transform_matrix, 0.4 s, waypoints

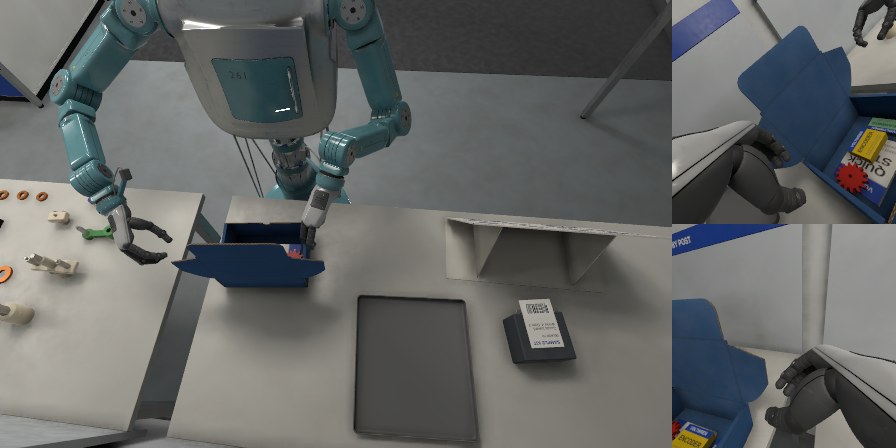R 510 -227 1005, 9 70 -71, 100 -8 5, 27, tips 15 26 124, 21 68 125, 4 68 125. L 467 142 998, 15 -11 -98, -94 30 -17, 41, tips 15 -19 125, 21 -75 126, 4 -75 125. Base. Camera 834 243 1791, -44 -5 -90, -2 100 -5
right matrix: 0.019 0.996 0.088 0.510 0.708 -0.075 0.702 -0.227 0.706 0.049 -0.707 1.005; gripper: 0.027; thumb: 0.015 0.026 0.124; index: 0.021 0.068 0.125; middle: 0.004 0.068 0.125
left matrix: -0.315 -0.938 0.148 0.467 -0.948 0.301 -0.106 0.142 0.054 -0.174 -0.983 0.998; gripper: 0.041; thumb: 0.015 -0.019 0.125; index: 0.021 -0.075 0.126; middle: 0.004 -0.075 0.125
base: 0.000 0.000 0.000

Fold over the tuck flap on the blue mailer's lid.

right matrix: 0.050 0.969 0.244 0.549 0.332 -0.246 0.911 -0.215 0.942 0.035 -0.333 1.013; index: 0.021 0.067 0.126
left matrix: -0.181 -0.958 0.221 0.459 -0.973 0.142 -0.181 0.029 0.142 -0.248 -0.958 1.073; gripper: 0.042; thumb: 0.015 -0.018 0.125; middle: 0.004 -0.076 0.126
